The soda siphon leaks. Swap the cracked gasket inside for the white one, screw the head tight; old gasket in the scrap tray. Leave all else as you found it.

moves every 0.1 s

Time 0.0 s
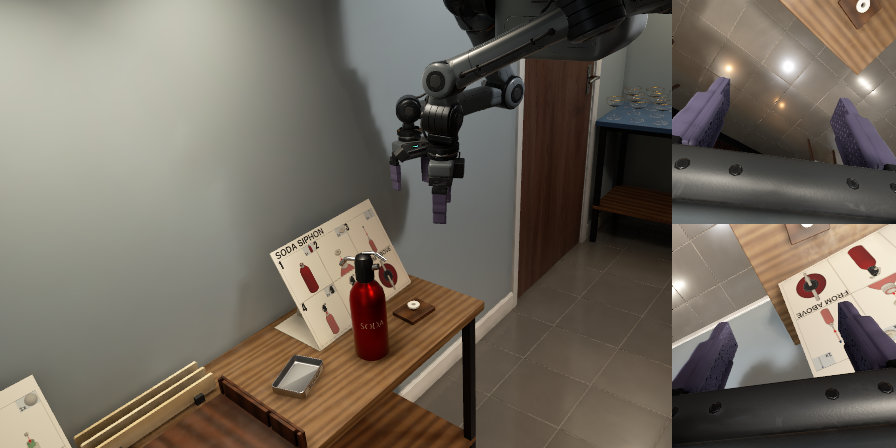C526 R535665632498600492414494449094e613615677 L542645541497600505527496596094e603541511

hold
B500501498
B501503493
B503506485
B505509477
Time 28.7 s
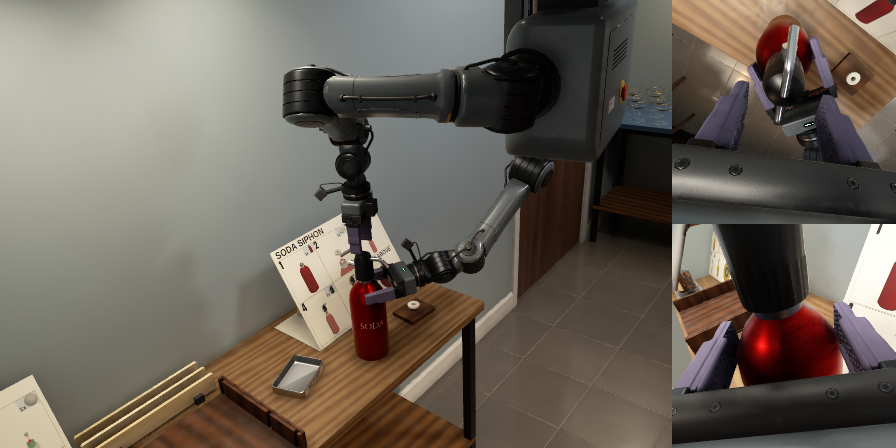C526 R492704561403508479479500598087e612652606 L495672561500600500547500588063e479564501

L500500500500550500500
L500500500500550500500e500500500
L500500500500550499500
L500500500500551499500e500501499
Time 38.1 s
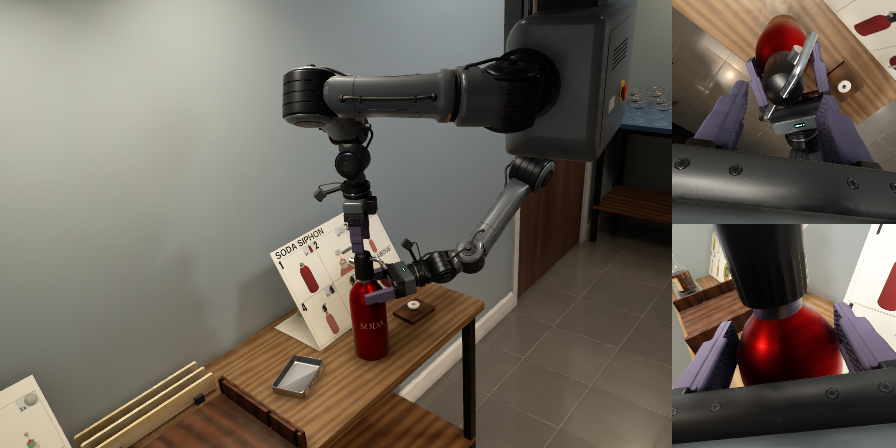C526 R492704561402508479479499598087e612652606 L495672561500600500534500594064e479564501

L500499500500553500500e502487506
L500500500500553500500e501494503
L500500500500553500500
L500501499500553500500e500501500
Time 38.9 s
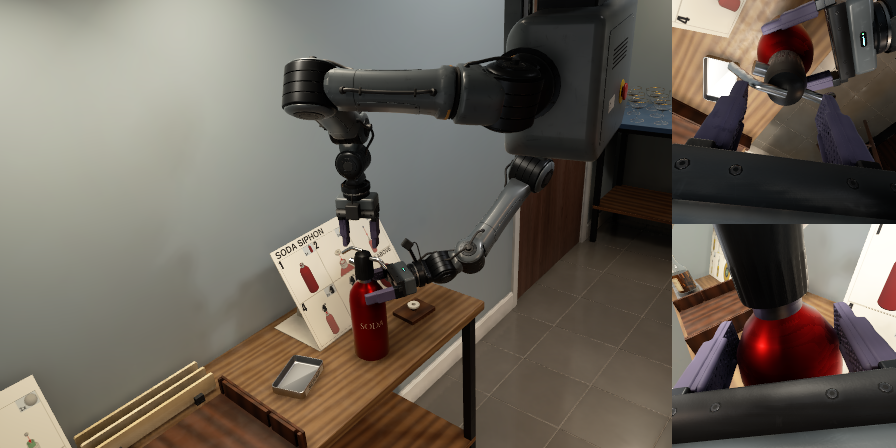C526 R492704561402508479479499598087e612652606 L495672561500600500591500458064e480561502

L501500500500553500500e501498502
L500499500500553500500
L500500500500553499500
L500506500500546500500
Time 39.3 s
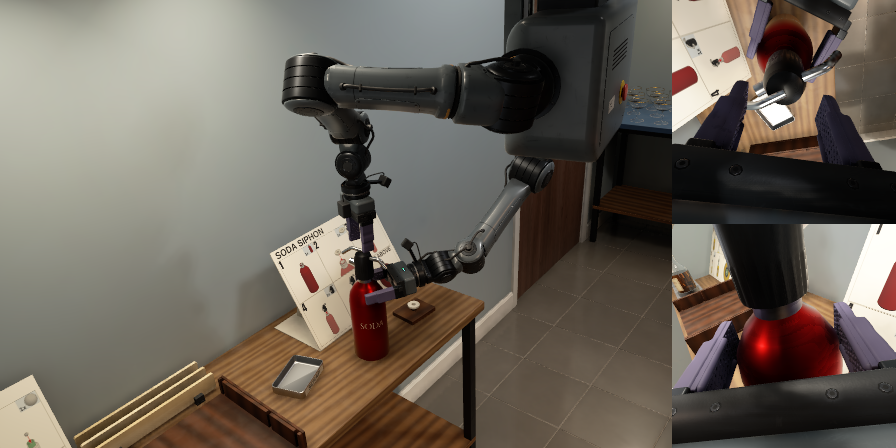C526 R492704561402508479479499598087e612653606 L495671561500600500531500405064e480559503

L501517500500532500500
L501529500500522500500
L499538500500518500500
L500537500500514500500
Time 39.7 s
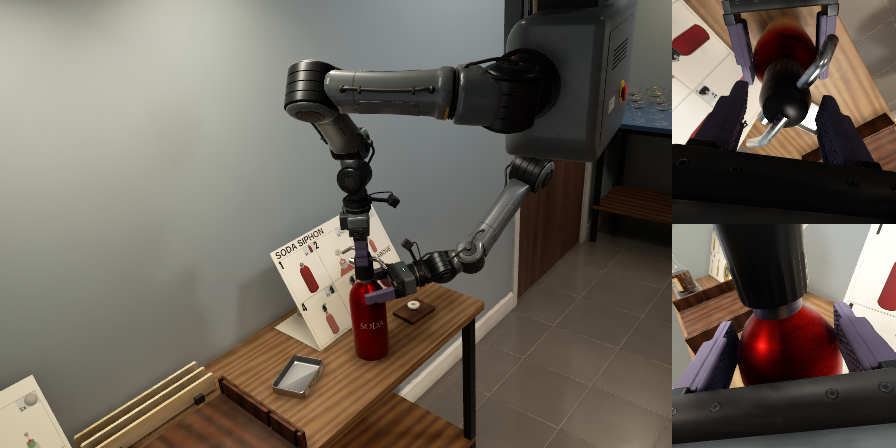C526 R492704561402508479479499598087e612653606 L495683562500600500491500400064e480564508

L500528499500509500500
L500517500500505500500
L500507500
hold
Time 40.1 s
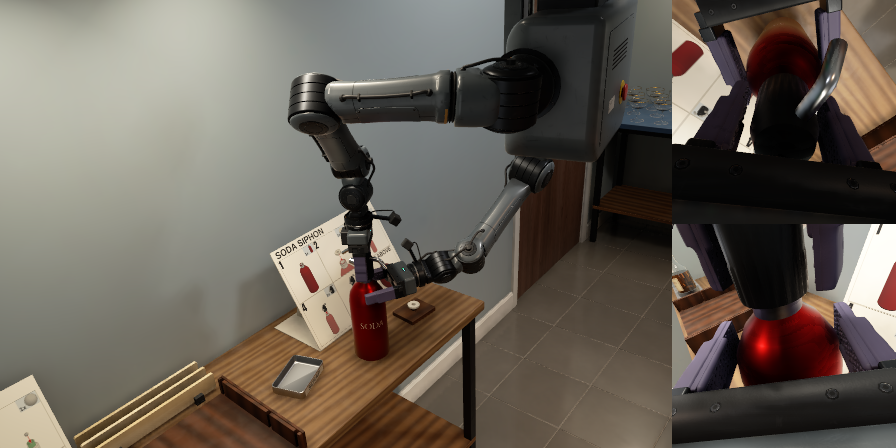C526 R492704561402508479479499598087e612653606 L495692561500600500482500402064e481570511

hold
hold
L500500500500500500460
L500500500500500500460
L500500500500500500460
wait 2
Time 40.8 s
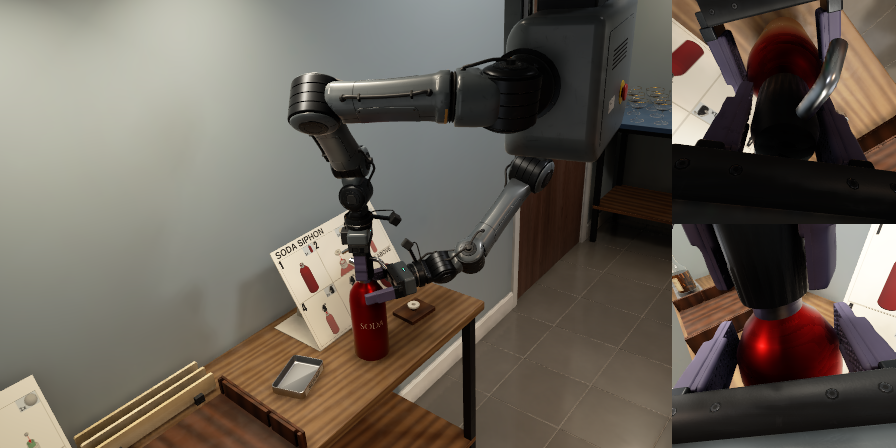C526 R492704561402508479479499598087e612653606 L495692561500600500482500402048e481570511

L500500500500499500460
L500500500500496500490
L500500500500478500490
L500500500500458500490
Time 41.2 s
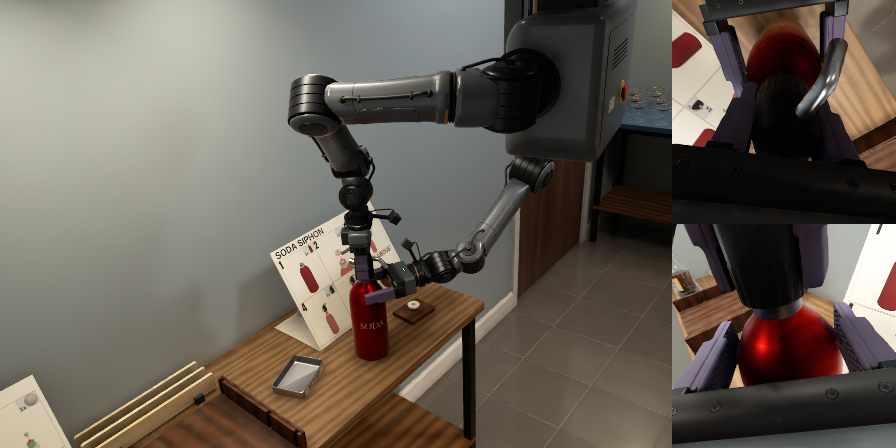C526 R492704561402508479479500598087e612653606 L495692561500600500497500400047e480571510

L501500500500450500500
L501500501500449500500e498522483
L500500501500449500500
L500500500500449500500
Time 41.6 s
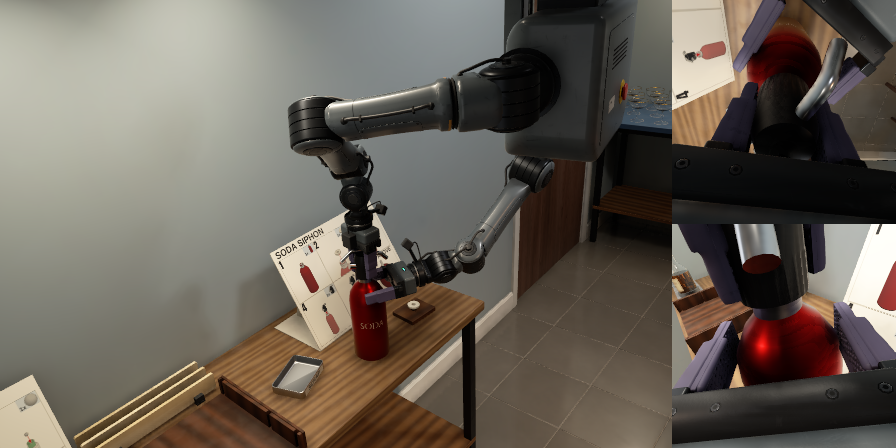C526 R492704561402508479479500598087e612652606 L495692561500600500568500427047e480579504

L500500500500448500500
L500500501500448501500
L500500501500449501500
L500500501500449500500
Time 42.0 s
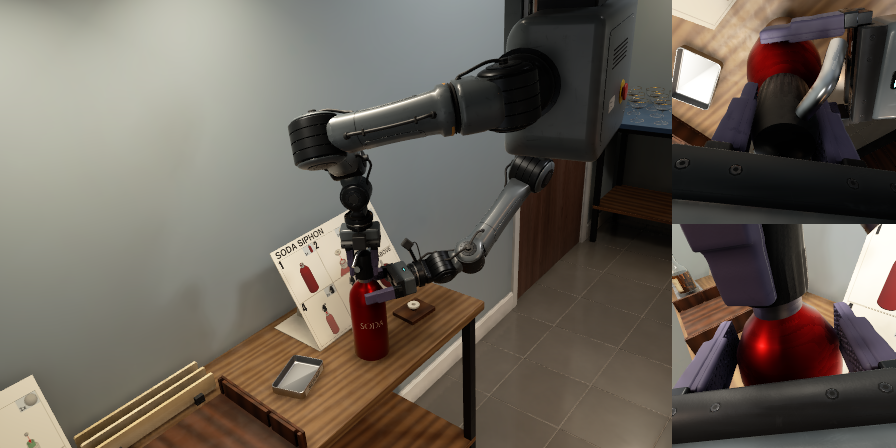C526 R492704561402508479479500598087e612652606 L495692561500600500600500497047e480585500

L500500501500449500500
L500500501500448501500e501505500
L500500501500448501500
L499500501500449500500
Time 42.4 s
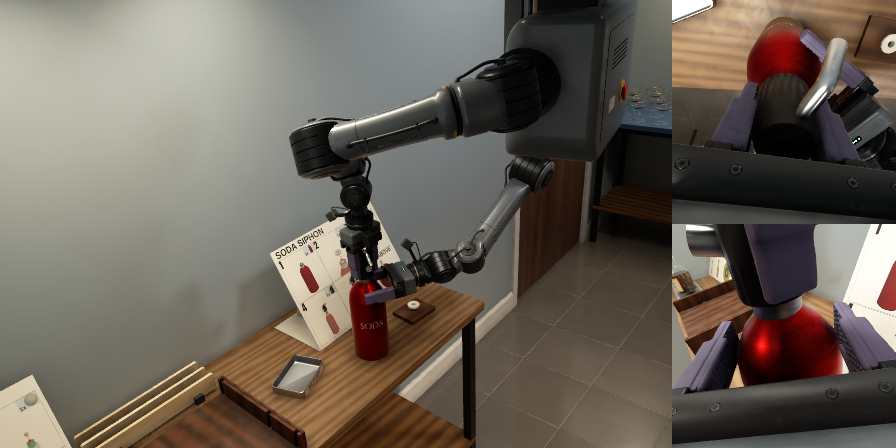C526 R492704561402508479479500598087e612652606 L496691561500600500572500570047e480588498

L499500500500449500500e502509497
L499500500500448501500
L499500500500448500500
L499499500500452500500
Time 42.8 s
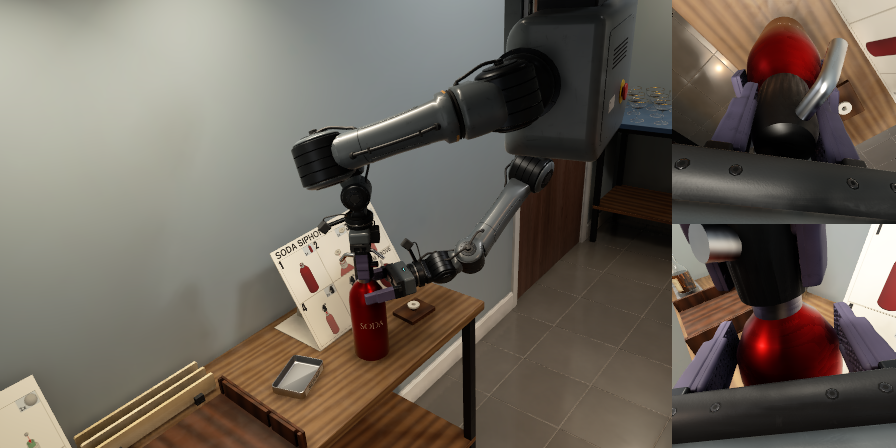C526 R492704561402508479479500598087e612652606 L496691561500600500500500600047e481593496

L499498500500471500500
L500498500
L499498500499499501500
hold
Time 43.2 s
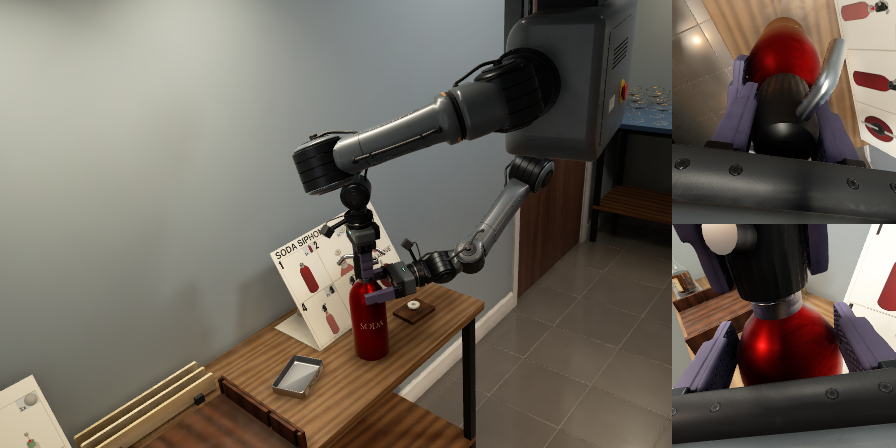C526 R492704561402508479479499598087e612652606 L495691561500600500475500597047e482594495

L500499501500500500500
L500500500
R501501500500500499510
hold
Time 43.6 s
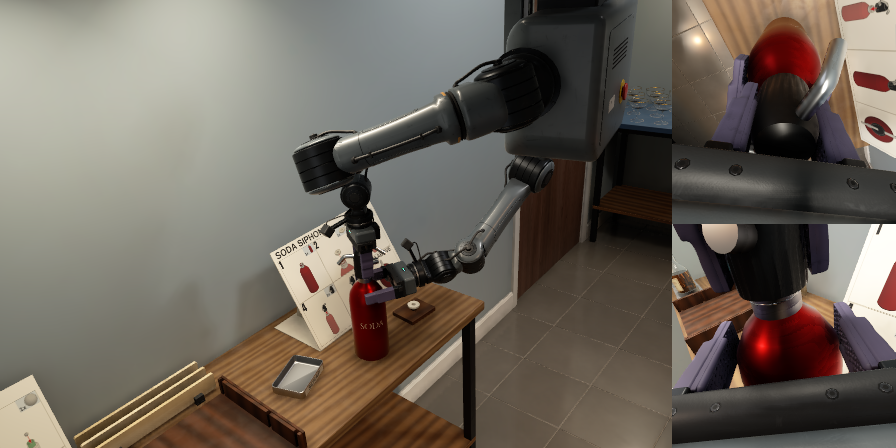C526 R492704561402508479479499598087e612652606 L495691561500600500474500597047e482594495

hold
hold
R499499500 L499498500
L499493500
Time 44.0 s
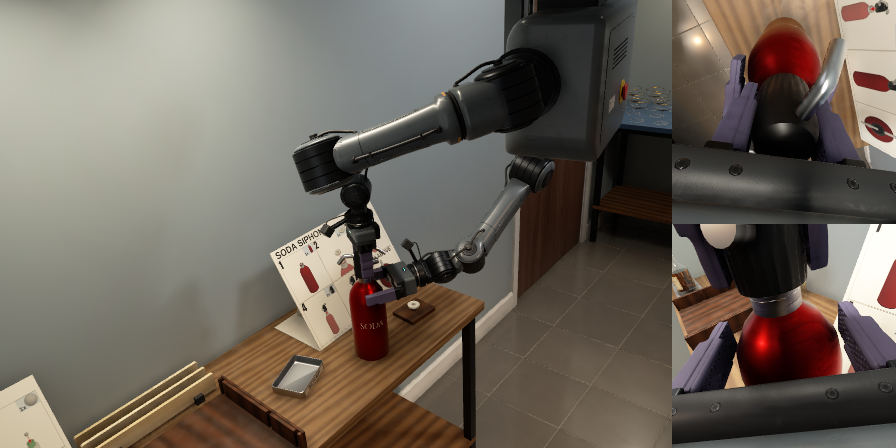C526 R492704561403509479479500598094e612652606 L495690561500600500475500597047e482594495

L499486500e497489500
L499474500e494475501
R500499500 L498466497500502500500e493465499
R505497501 L492475486500508500500e495469490
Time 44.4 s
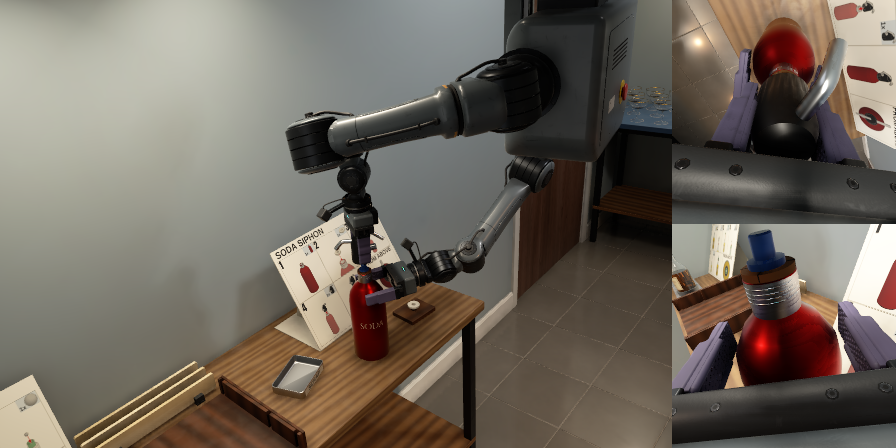C526 R492703561403509479479500598094e612652606 L494679560499600500478499597047e479584495

R511495502 L486490475499515499500e497480476
R521491504500500499500 L484501472500518499500
R526484505500500497500 L484507473500518500500
R520478505502499492500 L487514477500518500500
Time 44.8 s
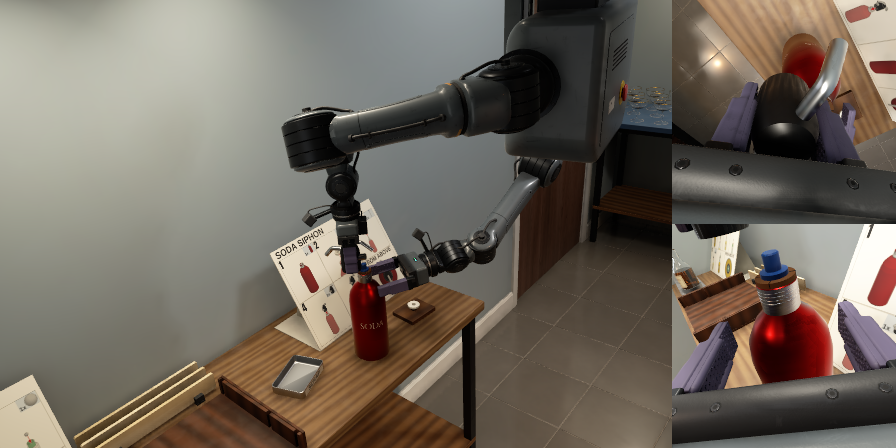C526 R502698563403513479479500598094e621653614 L488680548500600500505500600047e479579484

R510474503503498487500 L489519480500518500500
R503473501503498485500 L490522482500517500500
R500474500503498485500 L493525483500517500500
R500475500504498484500 L494528485500518501500
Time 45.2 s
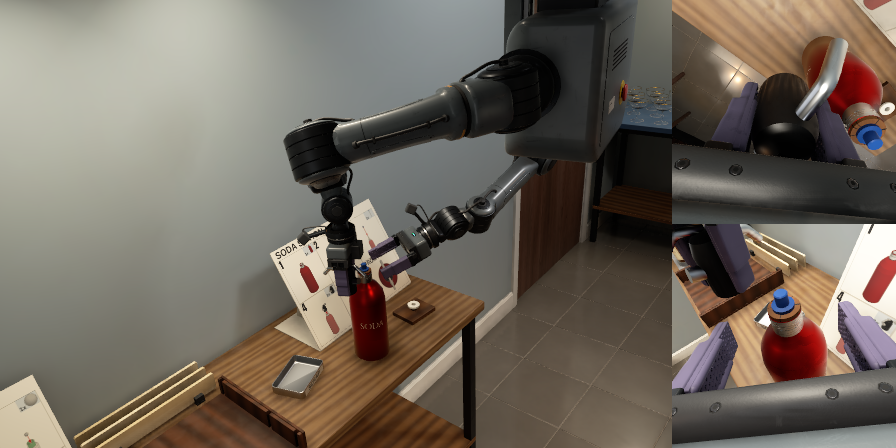C526 R503686563409536478476500597094e623649627 L484691540500600499531500595047e480582478

R500475501504498484500 L495529487500518501500
R501477501503498486500 L495530488500518500500
R501480501503499488500 L496532488500518500500
R500486500502499491500 L497532488501518500500
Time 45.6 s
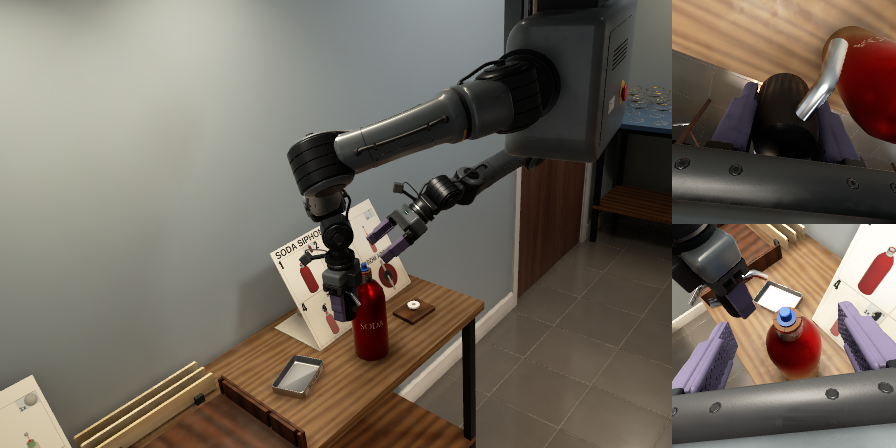C526 R504677564419555479474500597094e619646632 L482705535500600499557500582047e481588478

R500491500501499494500 L497532488501518500500
R500496500 L497533489500518500500
L497533489500518500500
L497532489500518501500
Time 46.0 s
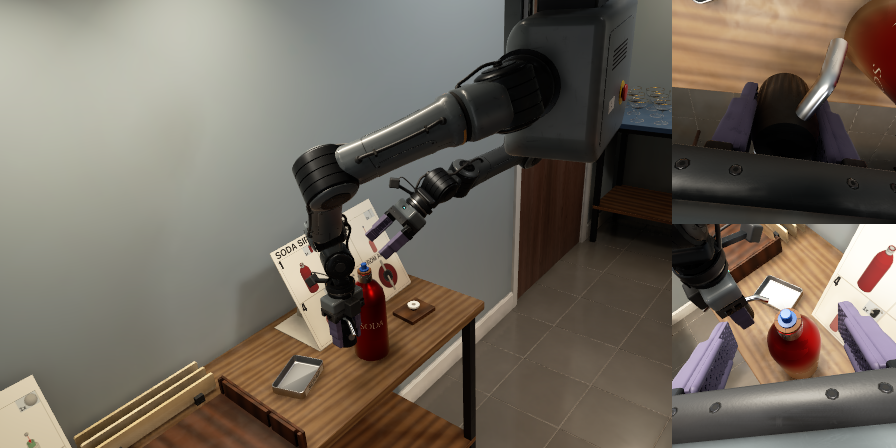C526 R504675564421558479474500596094e617645633 L481720530500600499577500563047e483594479

L497532489501518501500
L497533489501518500500e506519505
L497533489500518500500e508521504
L497533489500518500500e509523505
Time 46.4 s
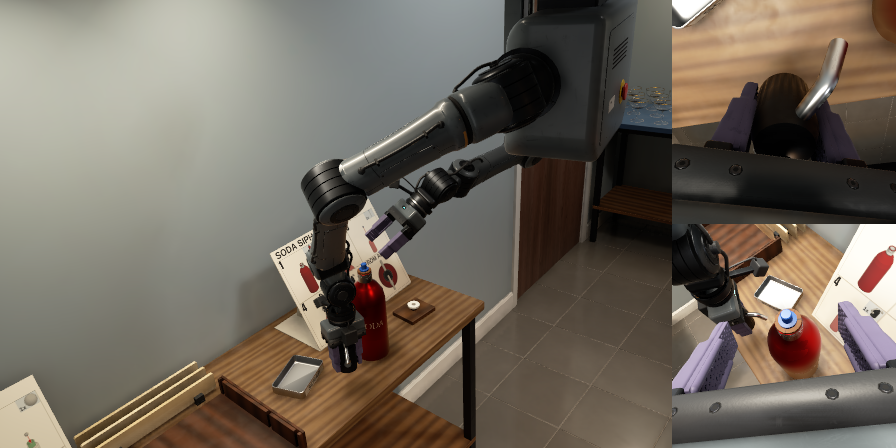C526 R503675564421558478474500596094e617645633 L479735525500600500592500539047e485602482

L497534490500516500500e510525505
L498533493500511500500e512526506
L499529497500505500500
L500521499500502501500
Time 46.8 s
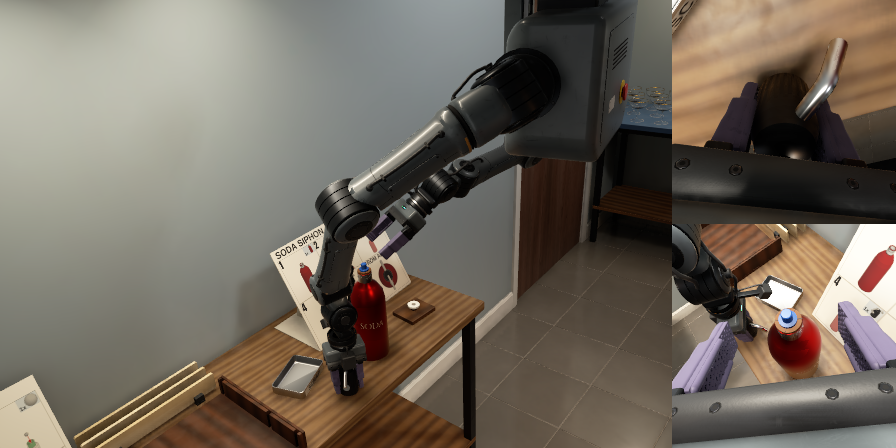C526 R504675564421558478474500596094e617645633 L479749522500600499597500526047e490613486

R500500500 L500512500
hold
L499500500
hold
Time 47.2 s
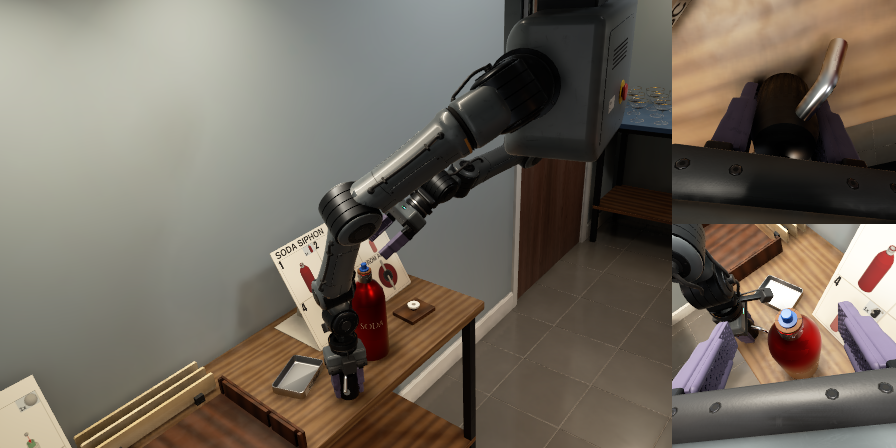C526 R504675564421558478474500596094e617645633 L479751522500600499597501525047e491616487

hold
R500500500500500500460 L500500500500500500516
R500500500500500500460
R500500500500500500460
hold
R500500500500500500460
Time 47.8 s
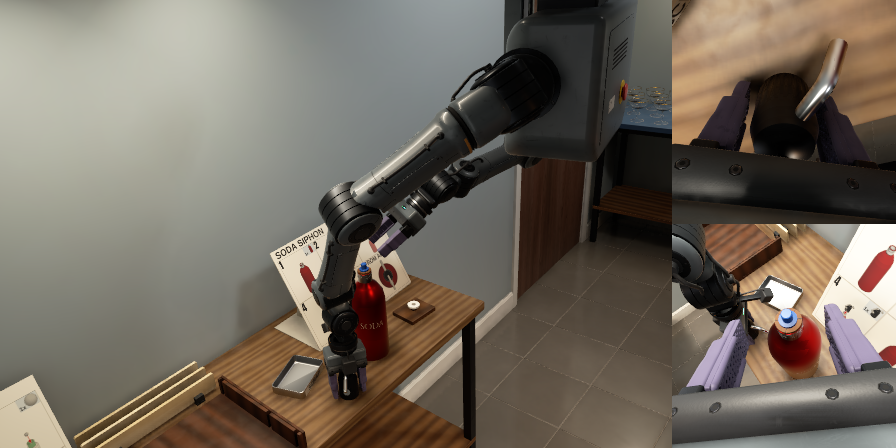C526 R504675564421558478474500596064e617645633 L479751522500600500597500525063e491616487

R500500500500500500472
hold
hold
R499500500 L501499500
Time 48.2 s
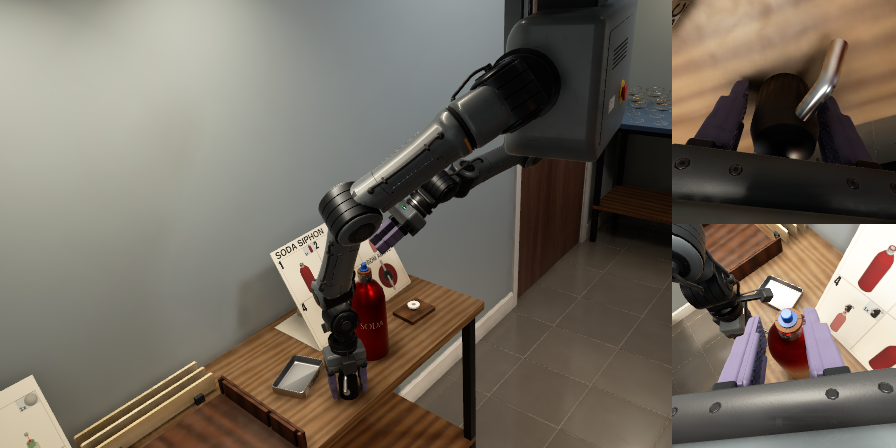C526 R504675564421558478474500596036e617645633 L479751522500600499597501525063e491616487

R496502499 L501494500
R492505498 L500486500
R486510496 L498472500
R481514495 L499461500
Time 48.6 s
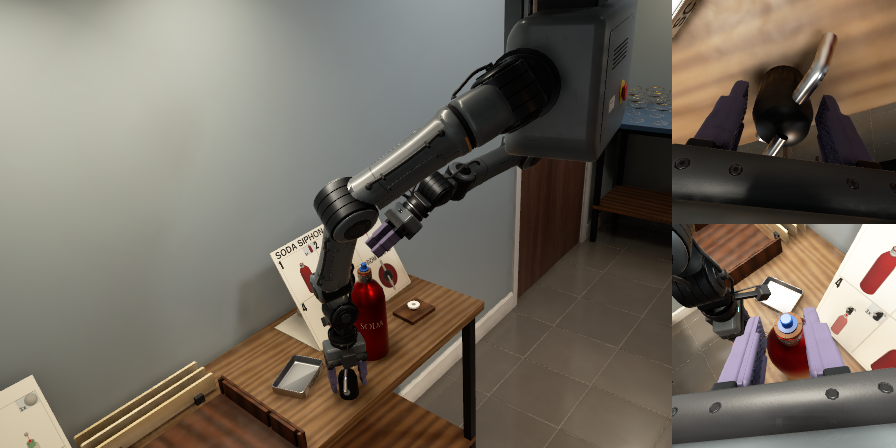C526 R500678563421558478474500596036e614645631 L479744522499600500597501525063e489611484

R483515495 L499457500
R488514497 L500459500
R492511498 L501470500500500499500
R495508499 L501482500
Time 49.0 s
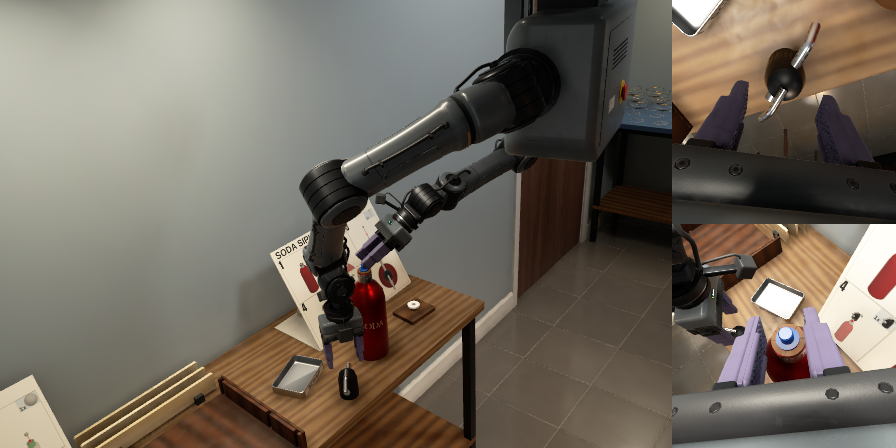C526 R494684561421558478474500596036e610646627 L479727522499600500597501525063e485600475

L501492500
R500501500
L500500500
hold
R500500500500500500464 L500500500500500500489
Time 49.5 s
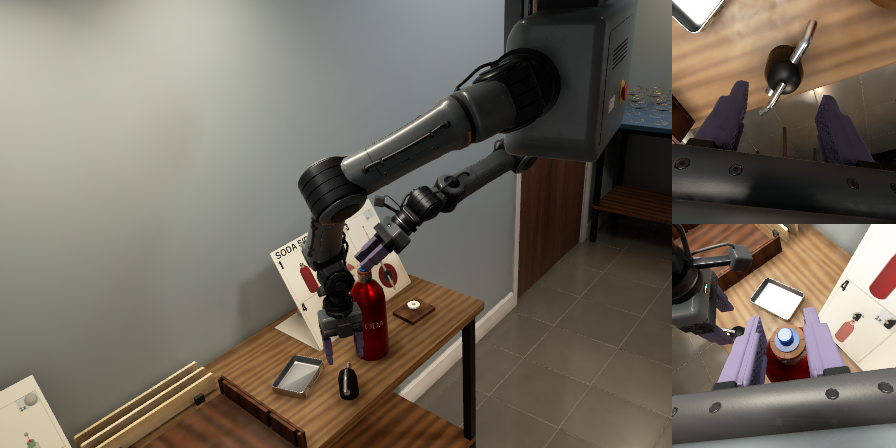C526 R493685561421558478474500596036e609646626 L479725522500600500597500525063e485598474

hold
hold
hold
hold
hold
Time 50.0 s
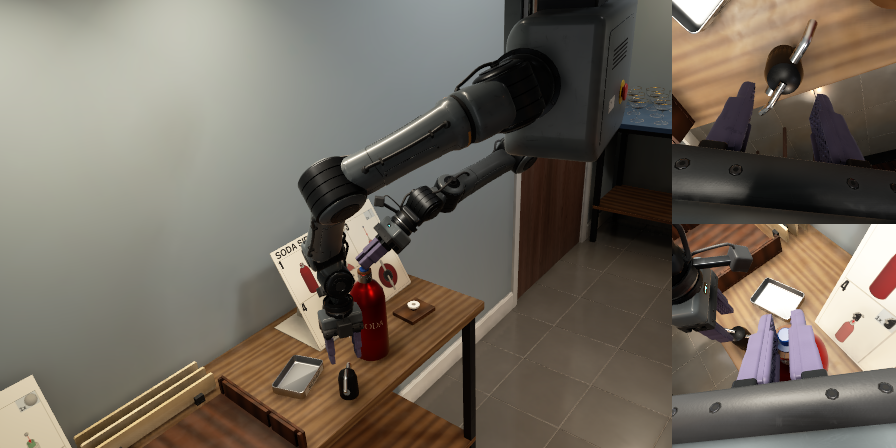C526 R493685561421558478474500596013e609646626 L479725522500600500597500525052e485598474

hold
hold
hold
Re492494508
Re484486517
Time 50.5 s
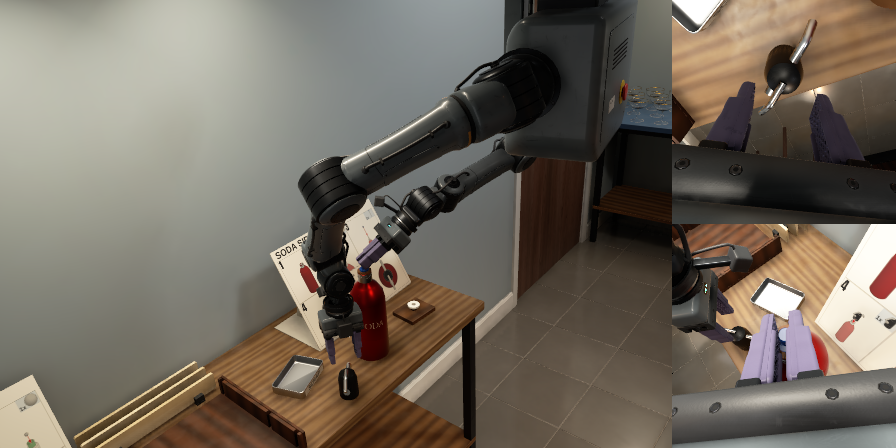C526 R493685561421558478474500596011e608644628 L479725522500600500597500525052e485598474

R499500500e480482520
Re479480519
Re479479517
Re479478515
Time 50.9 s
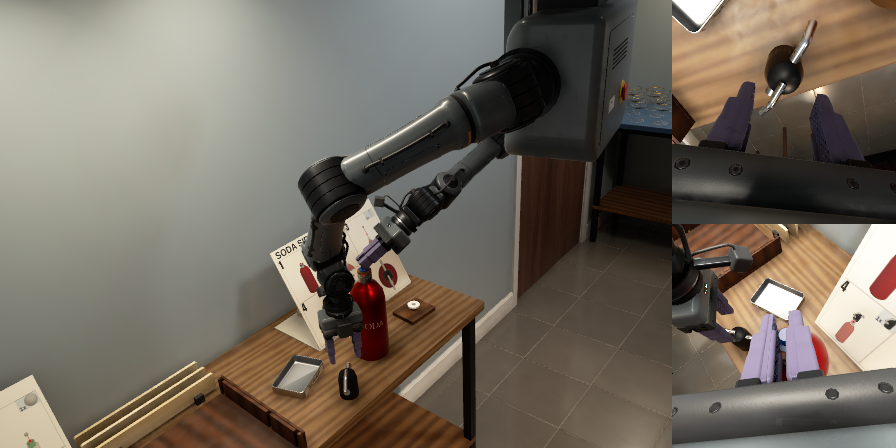C526 R493685561421557479474500597011e599636636 L479725522500600500597500525052e485598474

Re478478513
R501497500e483482510 L501498501501500500500
R501492500e492490507 L502495503503499501500
R500484500 L505490507506498503500
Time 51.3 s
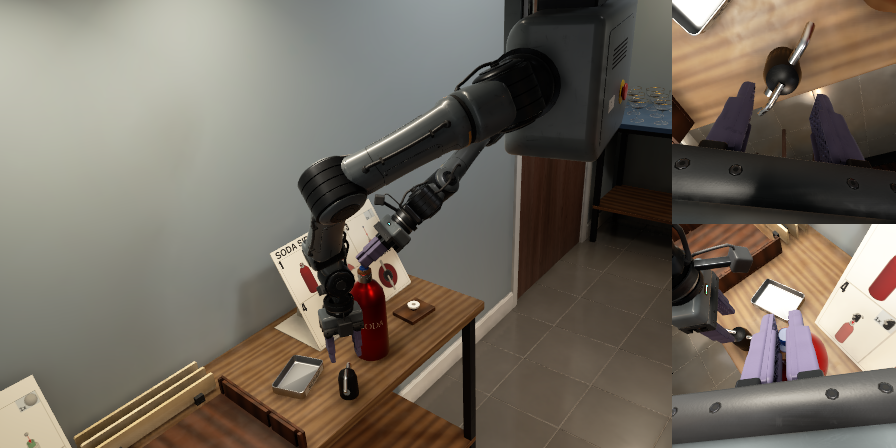C526 R493683561421557479474500596011e592628641 L479724523499600502597500526052e485598473

R500474500 L509484512509496504500
R499463500 L512479517512495505500
R499456500 L513476519514495506500
R500453500 L514474520515494507500
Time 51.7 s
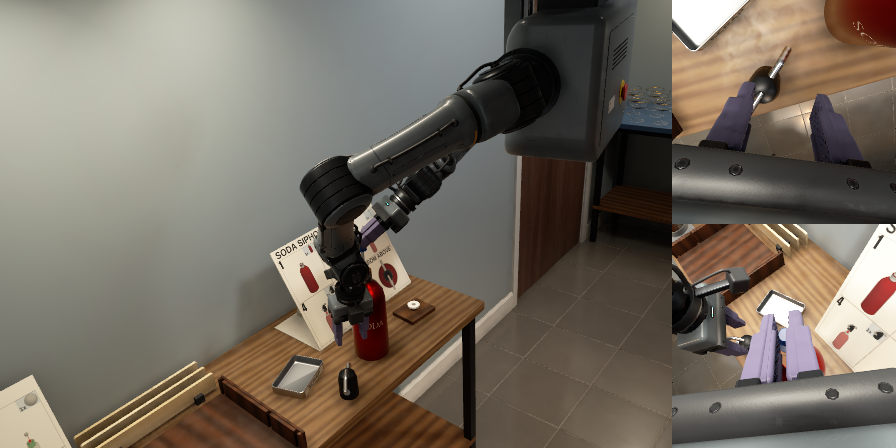C526 R493668561421558478474500597011e591625644 L484715530491598518594503533052e487594462

R500452500 L514474520515494507500e508493477
R500452500 L514474520515495507500e508494479
R500452499 L513473521516495507500e508496481
R500452499 L514473520516494506500e509500483
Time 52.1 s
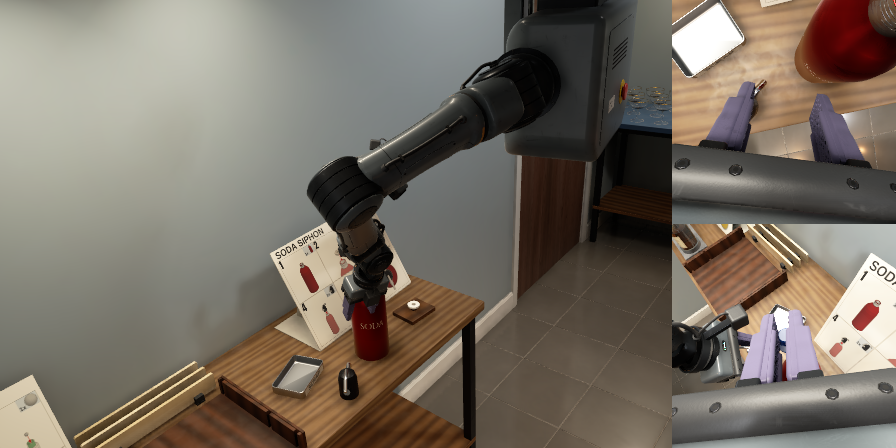C526 R493646561421557478474500596011e589623644 L490703539478589539591505542052e491592453

R499452499 L514472519515494506500
R499453503e476491485 L514472519515494507500
R499456509500501499500 L513472519516494507500
R499469522501503499500 L513473519515495507500
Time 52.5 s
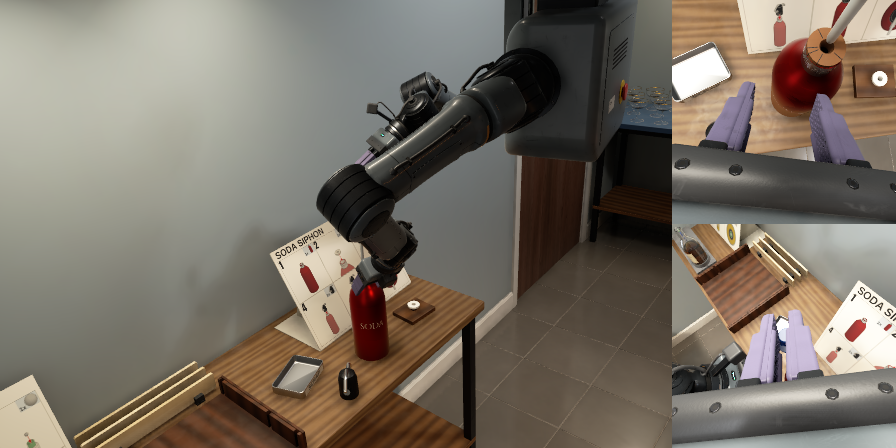C526 R493625563421557479474500597011e580619639 L496690547465575555586502551052e495594448

R498488536500505499500 L512475517513496506500
R498500543500506500500 L510481514511496505500
R498504543500505500500 L507488509508497504500
R499504533500504500500 L504494505504499502500
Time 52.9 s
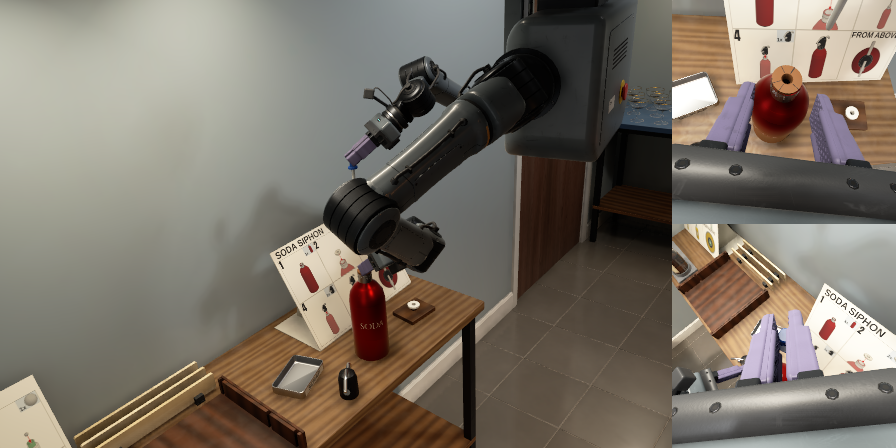C526 R492623580420558485482500598011e585617647 L500682553456563564582500557052e496601450

R499503522500503500500
R499501511500502500500
R500500504 L500500500
R500500501
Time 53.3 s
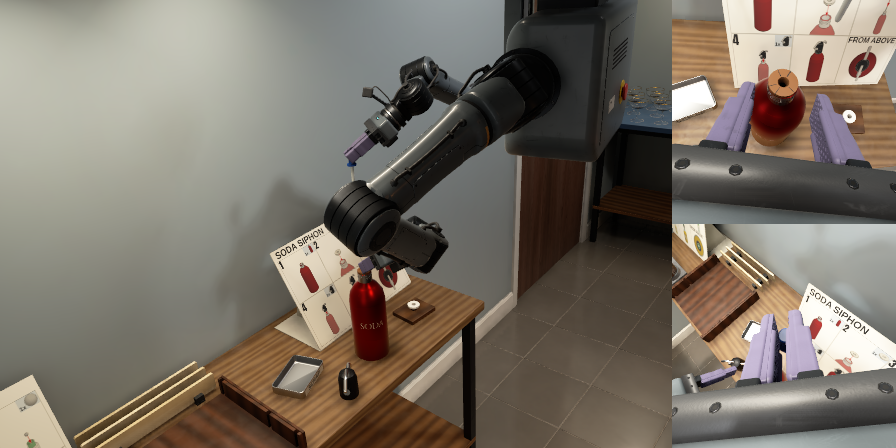C526 R492623586419558487485500599011e589617650 L501681554455562565582500557052e496601450

hold
hold
L498501503
L495503508
L490505515
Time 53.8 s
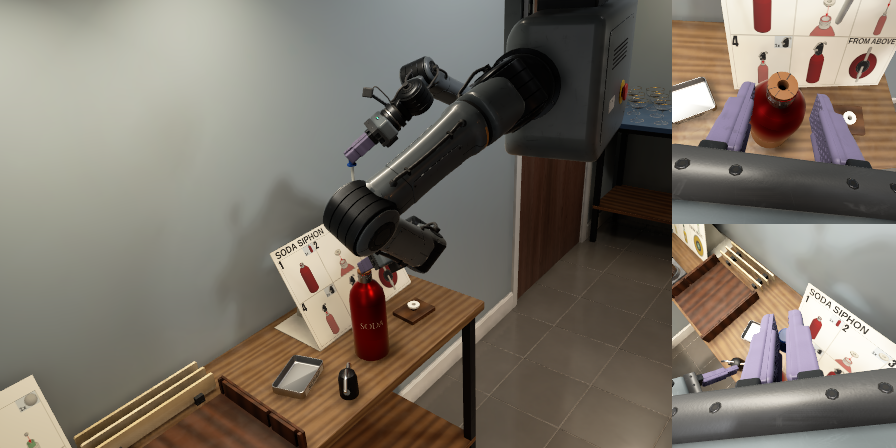C526 R492624586419558488485500599011e589617650 L500682555456562565582500557052e496602451

L486507519
L487508518e493504517
L491510514e494504516
R500500500 L495509508500500500500
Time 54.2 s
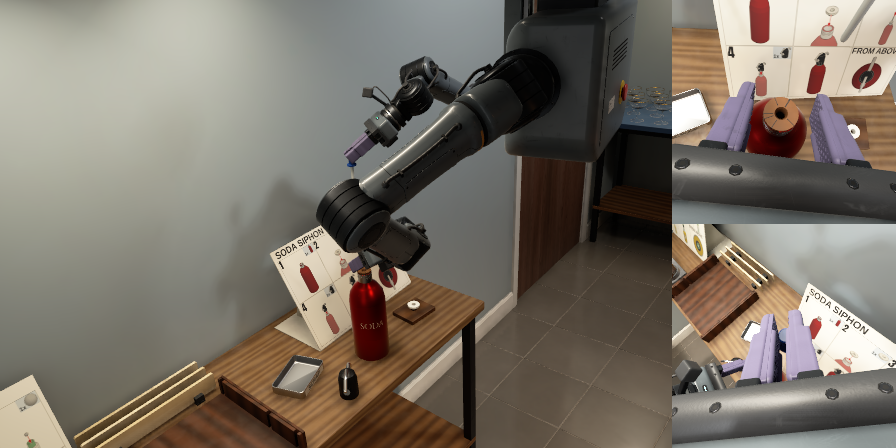C526 R492624587419558488485500599011e589617650 L494685563455562565582500557052e493603458

L497507503
L499504501
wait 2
L500500500500500500476
hold
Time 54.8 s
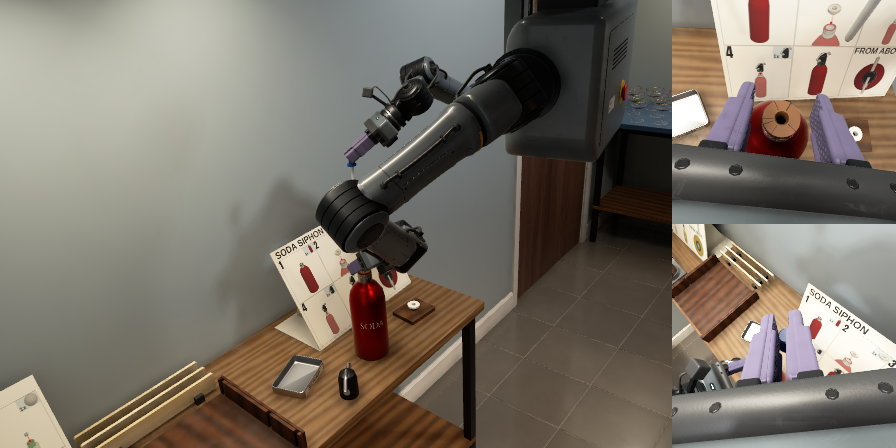C526 R492624587419558488485500599011e589617650 L493687564455562565582500557052e493604459

hold
hold
hold
hold
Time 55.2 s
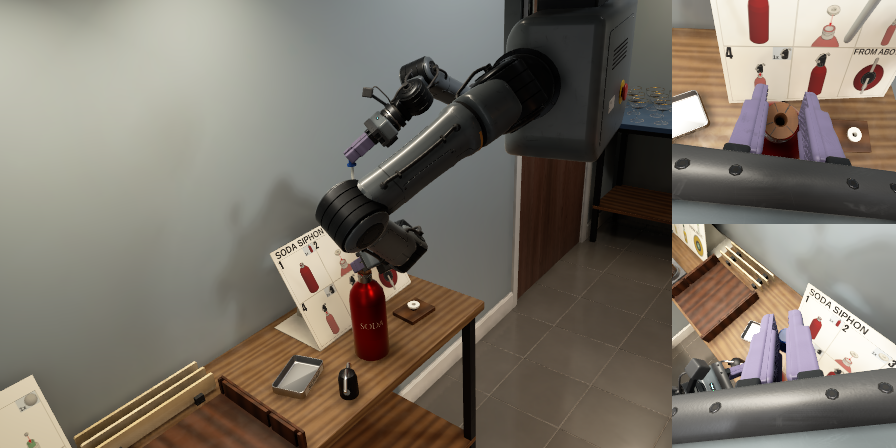C526 R492623587419558488485500599011e589617650 L493687564455561565582500557030e492604459

L501500499
L501496498
L499490497500499500500
L491484491500497500500
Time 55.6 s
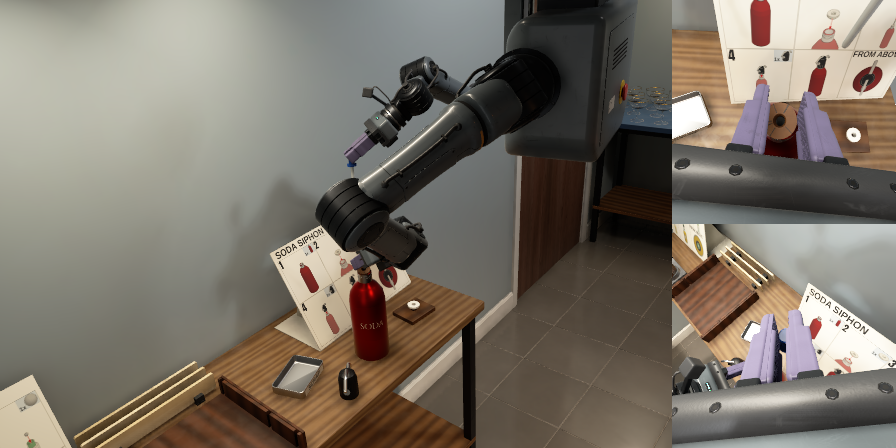C526 R492624587419558488485500599011e589617650 L493684563455562564582500558029e493603458

L482484484500495499500
L485491487499496499500
L495498495
hold
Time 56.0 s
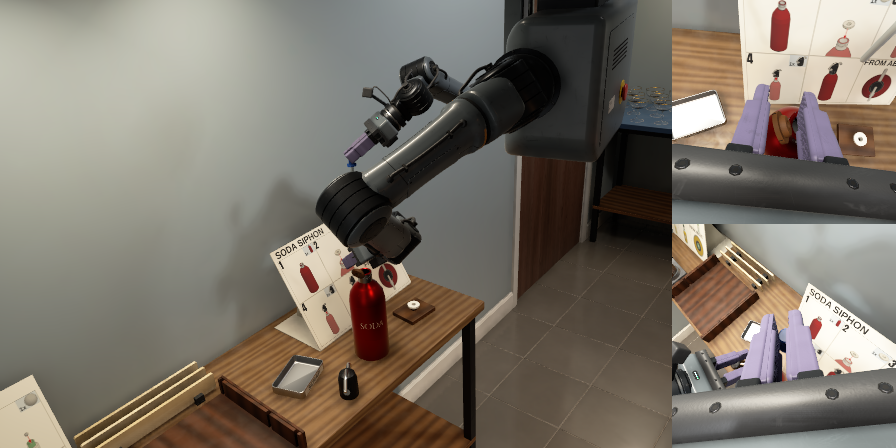C526 R492624587419558488485500599011e589617650 L488680559452563562579500561028e493598452

hold
hold
L500500500
hold
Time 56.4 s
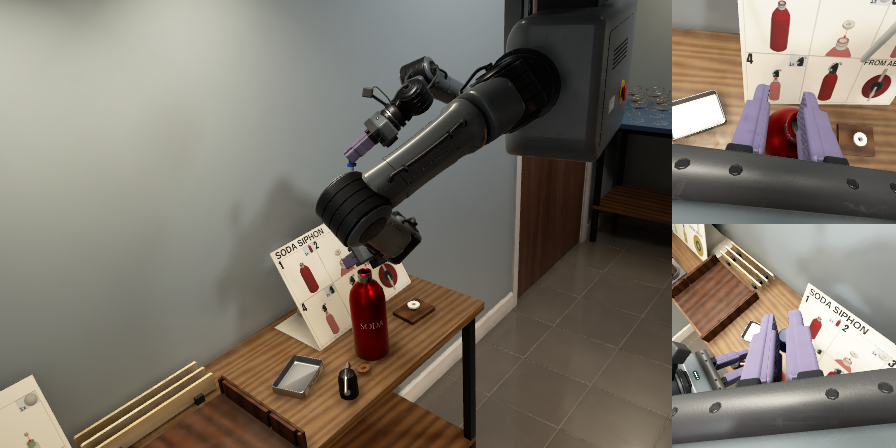C526 R492624587419558488485500599011e589617650 L488680559452563562579500561028e493598453

hold
hold
hold
hold
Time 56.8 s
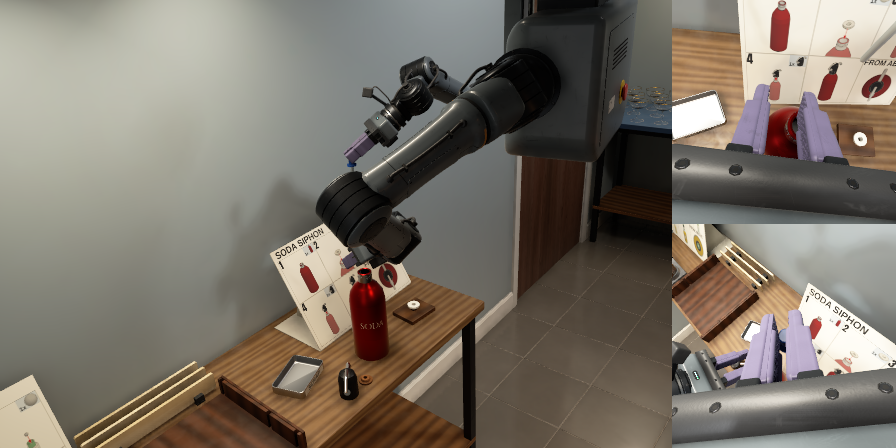C526 R492624587419558488485500599011e589617650 L488680559452563562579500561028e493598453

L499500494500498500510
L499501486501495501500
L498503474501491502500
L497505465501487503500
